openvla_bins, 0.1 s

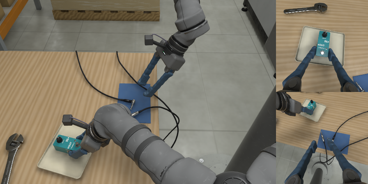R 27 -17 836, -51 70 50, -34 -70 63, 40. L -195 178 814, -53 43 73, 27 -73 63, 41. Camera 758, 0 -67 -74

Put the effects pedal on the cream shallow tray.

128 128 128 128 128 128 82 128 128 128 128 128 128 132
